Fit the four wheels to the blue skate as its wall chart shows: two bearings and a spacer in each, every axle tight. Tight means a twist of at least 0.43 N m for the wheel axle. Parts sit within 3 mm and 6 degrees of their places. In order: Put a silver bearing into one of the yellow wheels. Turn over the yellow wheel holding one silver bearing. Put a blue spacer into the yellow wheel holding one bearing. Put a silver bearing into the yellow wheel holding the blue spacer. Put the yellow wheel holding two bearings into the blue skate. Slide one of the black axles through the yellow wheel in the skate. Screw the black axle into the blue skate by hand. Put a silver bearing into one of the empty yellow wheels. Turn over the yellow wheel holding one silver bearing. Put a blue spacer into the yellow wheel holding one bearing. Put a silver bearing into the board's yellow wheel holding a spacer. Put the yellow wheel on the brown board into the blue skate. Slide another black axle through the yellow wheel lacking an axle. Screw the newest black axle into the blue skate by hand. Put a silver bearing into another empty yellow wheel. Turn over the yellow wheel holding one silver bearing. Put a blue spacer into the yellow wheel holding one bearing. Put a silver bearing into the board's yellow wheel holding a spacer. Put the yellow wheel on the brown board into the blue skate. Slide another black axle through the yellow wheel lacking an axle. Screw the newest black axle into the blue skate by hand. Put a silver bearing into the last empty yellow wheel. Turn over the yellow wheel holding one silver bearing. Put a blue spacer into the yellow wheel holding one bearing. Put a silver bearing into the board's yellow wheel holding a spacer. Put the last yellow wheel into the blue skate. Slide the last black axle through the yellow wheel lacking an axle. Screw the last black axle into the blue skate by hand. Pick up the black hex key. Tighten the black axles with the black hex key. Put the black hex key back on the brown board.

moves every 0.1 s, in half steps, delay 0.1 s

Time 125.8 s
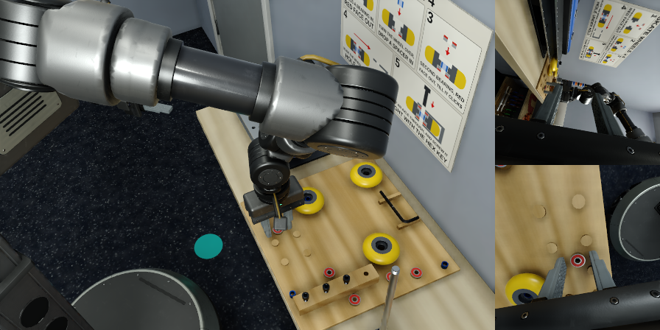C548 R495716391500600500407500464036e524603355 L435684467591500460500400499046e315658476

hold
R500500500
hold
hold
hold
R500482500
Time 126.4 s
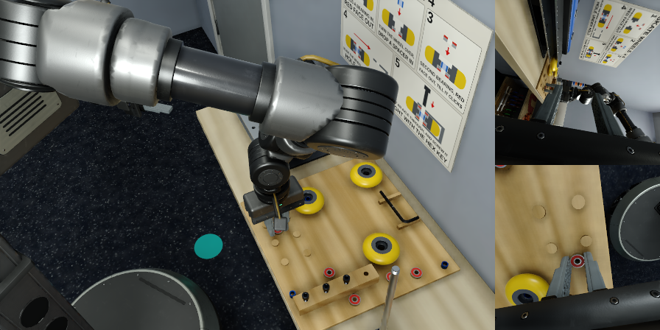C548 R495717391500600500407500464021e524603355 L435684467591500460500400499046e315658476

R500466500
R501460502
R509464509
R527478527
R549494546
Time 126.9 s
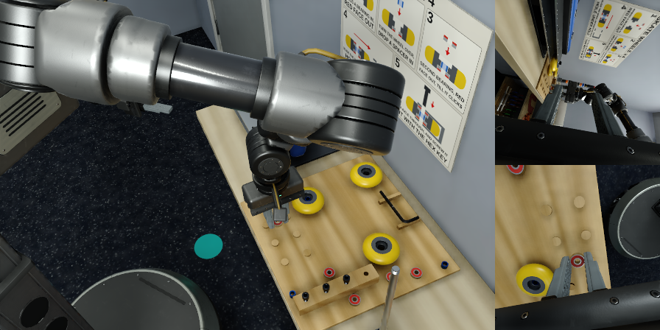C548 R496709392500600500407500464021e525599353 L435684467591500460500400499046e315658476

R563500557e506494539
R568500564e507492545
R551498550
R531498530
R515500513
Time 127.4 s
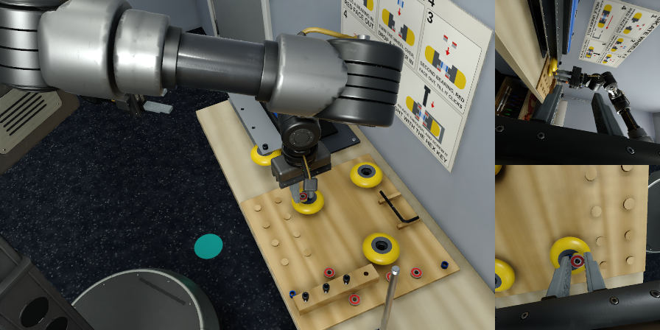C548 R510708406500600500407499464021e526597362 L435684467592500460500400499046e315658476

hold
hold
hold
R500504500
R500508500
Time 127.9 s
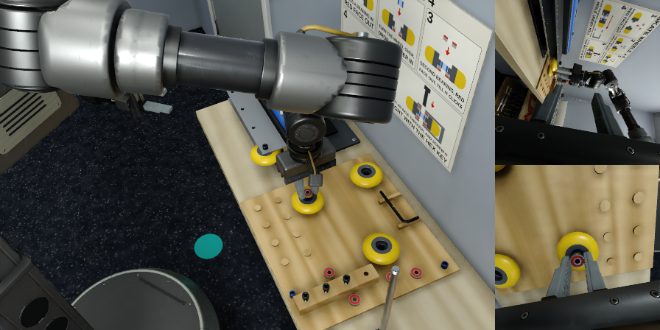C548 R512708407500600500407500464021e526598363 L435684467591500460500400499046e315658476

R500512500
R497512499
R497510499
R500506500
hold
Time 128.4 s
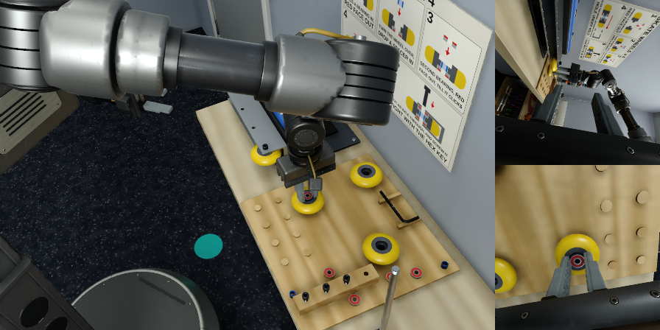C548 R512711407500600500407500464021e526599364 L435684467591500460500400499046e315658476

R500500500500500500514
R500500500500500500507
hold
hold
hold
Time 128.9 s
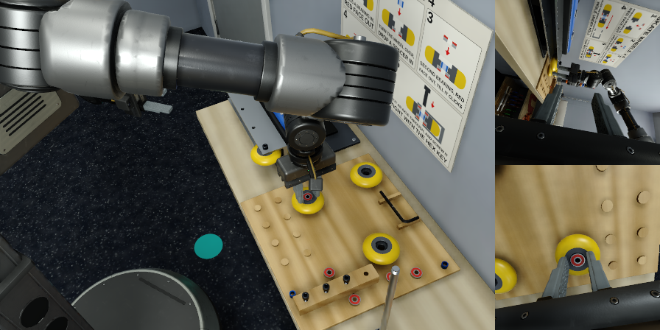C548 R512711407500600500407500464028e526599364 L435684467591500460500400499046e315658476

hold
hold
R498494501
R498490501500500500485
hold
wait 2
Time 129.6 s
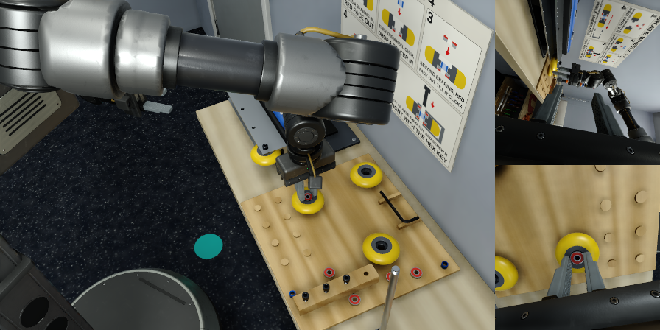C548 R512710407500600500407500464013e526599364 L435684467591500460500400499046e315658476

hold
R500502500
R500504500
R500508500
R500510500
R500508500
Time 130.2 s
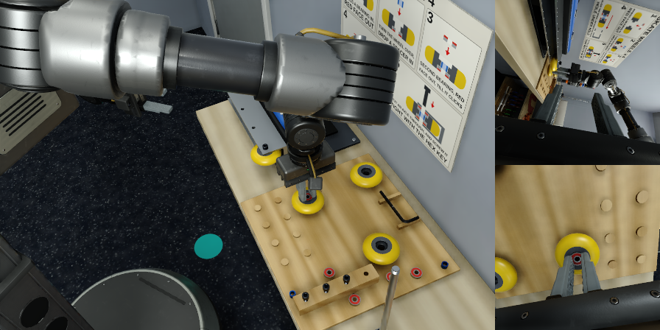C548 R512711407500600500407500464013e526599364 L435684467591500460500400499046e315658476

R500506500
R500508500
hold
hold
R500496500500494500500
R500486500500484500540
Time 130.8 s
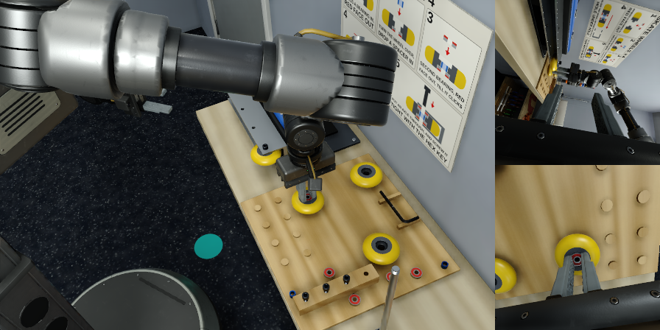C548 R512711407500600500407500463013e526600364 L434684467591500460500400499046e315658476

R500482500500464500540
R497486499500442500540
R496492502500424500540
R496496502500416500540e504486509
R498500501500416500540
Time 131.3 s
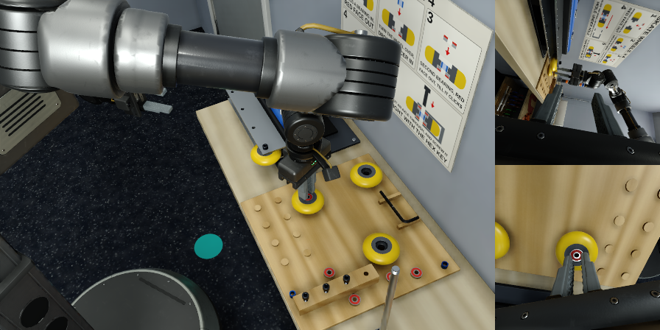C548 R512708407500600500436500423013e526597364 L435684467591500460500400499046e315658476

R498500501500424500540
R497500499500444500540
R498500501500466500540
R500500500500484500537
hold
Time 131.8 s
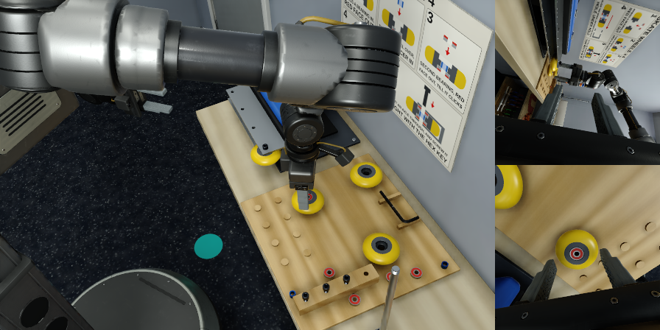C548 R511708408500600500484500401074e527596366 L435684467591500460500400499046e315658476

hold
hold
R500508500
R500520500
R500528500
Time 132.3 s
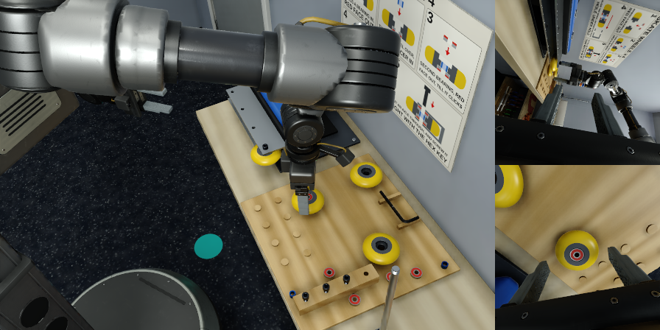C548 R511710407500600500484500401090e527596366 L435684467591500460500400499046e315658476

R500530500
R500524500
R498514501
hold
R500502500
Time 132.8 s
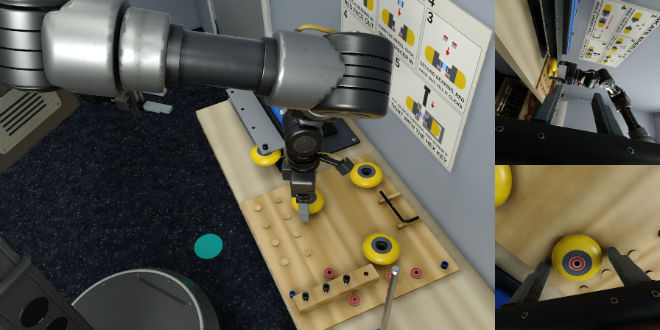C548 R511716408500600500484500401090e526600368 L435684467591500460500400499046e315658476

R500500500500500500460
R500500500500500500460
R500500500500500500460
R500500500500500500460
R500500500500500500460
R499500498500500500490
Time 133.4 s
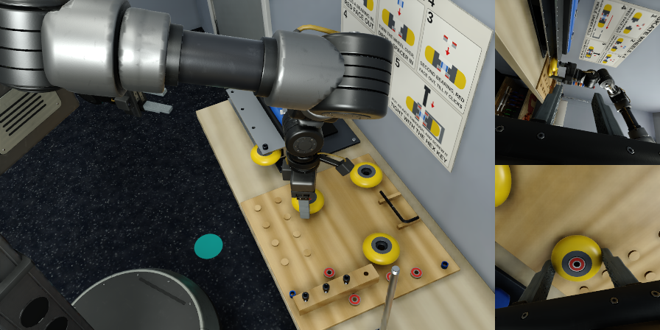C548 R511716407500600500484500401071e526600368 L435684467591500460500400499046e315658476

R499500498500500500490
R500500500500500500490
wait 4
R495482502500498500500
R485460507500496500500e507474497
R459434521500492500500e509468509
R428418534500486500500e509466529
R400426551500478500500
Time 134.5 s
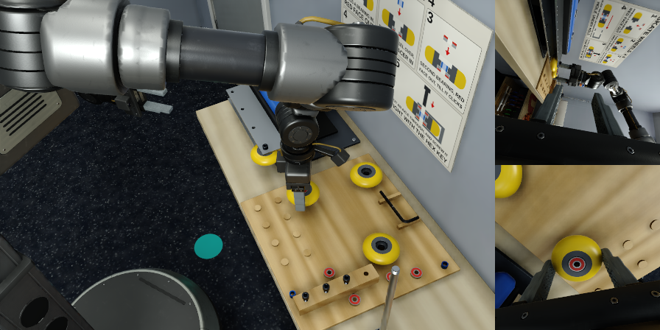C548 R507708409500600500487500401071e527596368 L435684467591500460500400499046e315658476

R384444565498474501500
R389470576498472501500
R405488582500472500500e465514632
R420502586500472500500e457514624
R437514589500472500500e449518611
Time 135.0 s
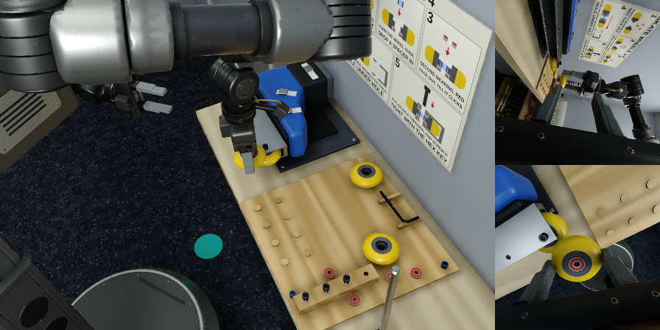C548 R480695427500600500511500401071e522596395 L435684467592500460500400499046e315658476

R456532588500474500500e450526588
R472548580500476500500e453530567
R485544559501482502500
R492532536503488501500
R498516514
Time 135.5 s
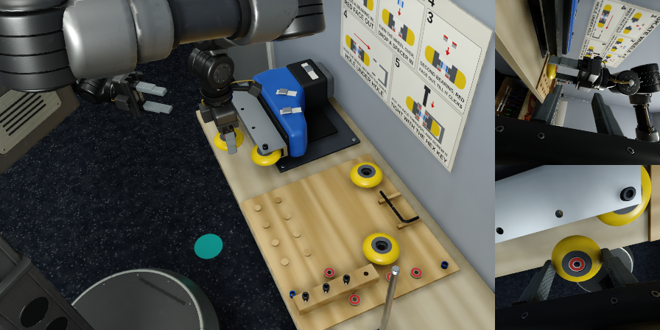C548 R468704449500600499533499406071e509602417 L435684467592500460500400499046e315658476

R499504503
hold
hold
R508500503
R518500505
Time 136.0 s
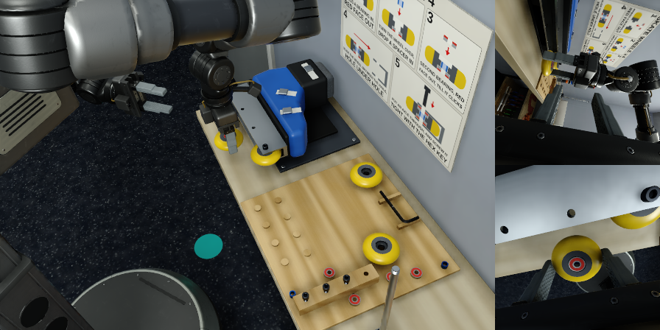C548 R468706451500600500536501407071e508604418 L435684467591500460500400499046e315658476

R527498507
R532498512
R532500512
R528500509
R520498506
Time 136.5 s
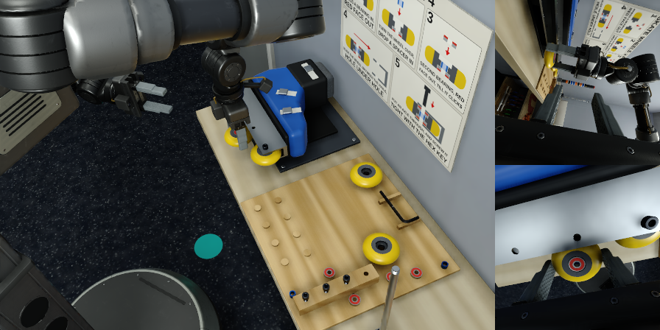C548 R475706453500600500536500407071e510602417 L435684467591500460500400499046e315658476

R511498504
R505500502
R501500502499500498514
R500500500499500498507
R500498500500500500500
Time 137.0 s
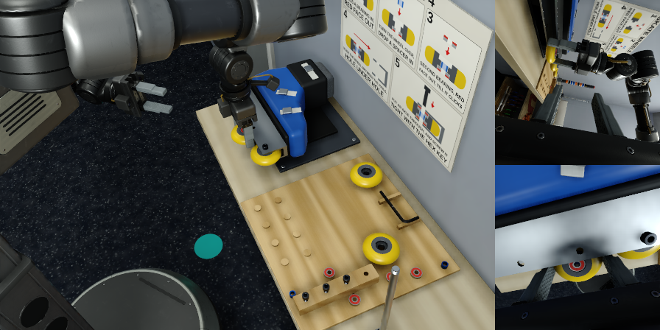C548 R478706454500600500535500406071e510602416 L435684467591500460500400499046e315658476

hold
hold
hold
R495500498
R479502492
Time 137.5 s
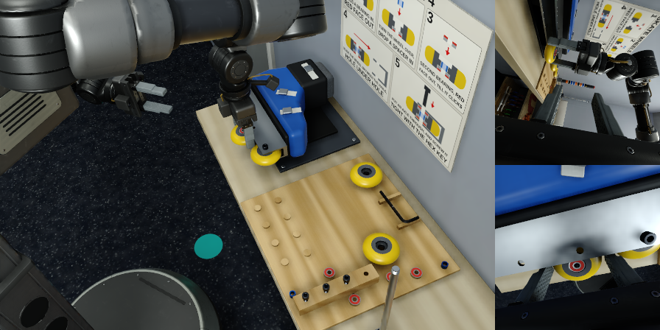C548 R478706454500600500535500406078e511602416 L435684467591500460500400499046e315658476

R460502485
R455502483
R461502487
R477502493
R492500497
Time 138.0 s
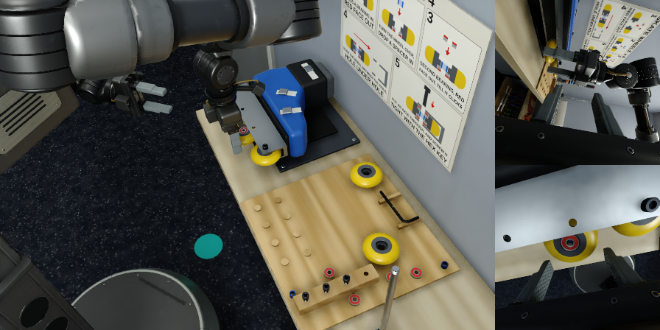C548 R469707451500600500535500406078e509604418 L435684467591500460500400499046e315658476

hold
R500500500500500500468
R500500500
hold
hold
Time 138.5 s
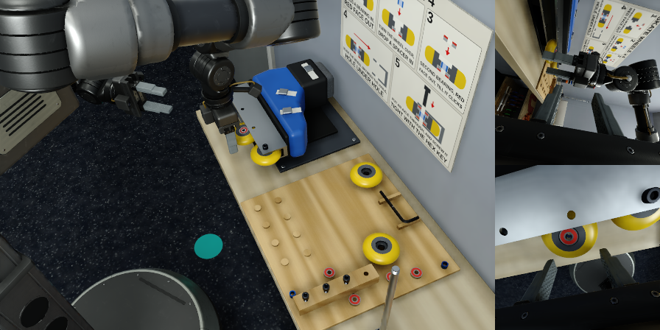C548 R468707451500600500535500406059e508605418 L435684467591500460500400499046e315658476

hold
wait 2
R506500499
R513500501
R518498501
R522498501
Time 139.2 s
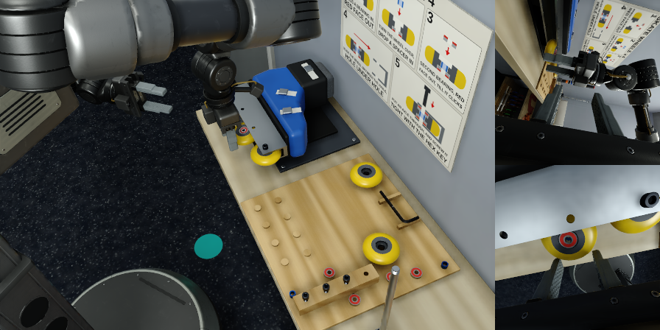C548 R470707451500600500535500406046e509604417 L435684467591500460500400499046e315658476

R525500502
R522500501
R515500500
R509500500
hold
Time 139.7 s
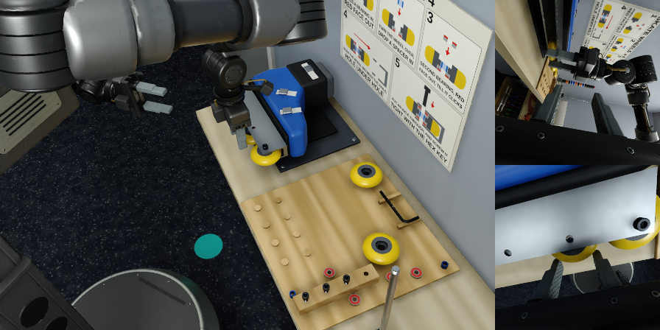C548 R475707451500600500535500406046e511603415 L435684467591500460500400499046e315658476

hold
hold
R487482495e502484505
R477462488
R481456473
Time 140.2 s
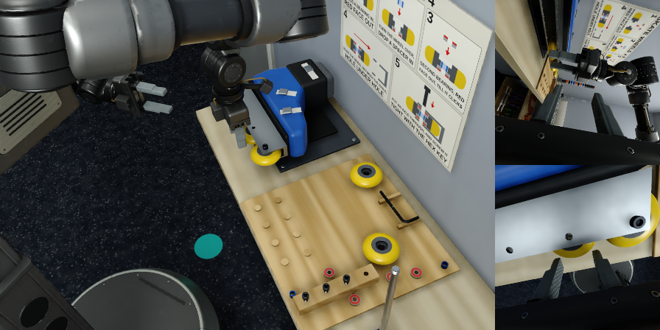C548 R474704450500600500535500406046e511602415 L435684467591500460500400499046e315658476

R498460455500500500481
R524474430500502500500
R547490413
R559500401498502501500
R560500399498502501500
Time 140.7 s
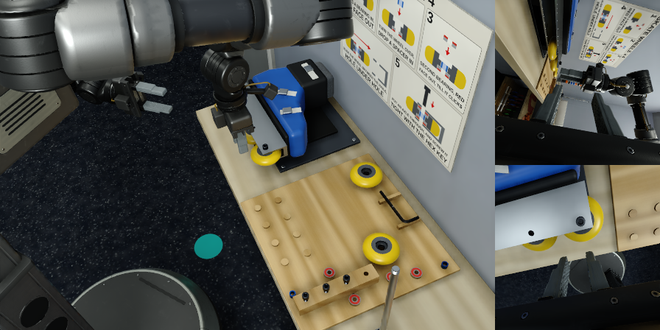C548 R479697433500600501534500406027e519596404 L435684467591500460500400499046e315658476

R560500399500502500500e535482382
R558500400500502500500e527478379
R558500400500504500500e518478374
R561500396e508474371
R560500399500502500500
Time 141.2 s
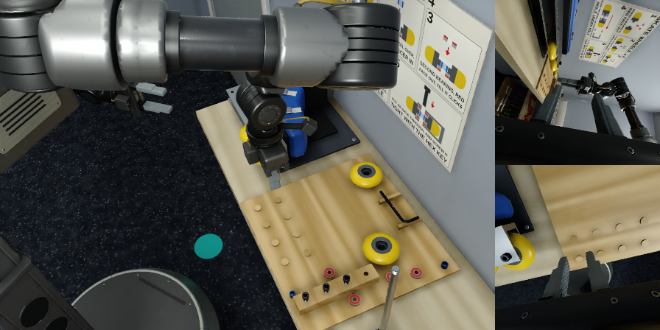C548 R496697406500600500532500405027e528592371 L435684467591500460500400499046e315658476

R560500399500502500500
R560500399500502500500
R562500398500502500500
R560500399500504500500
R560502399
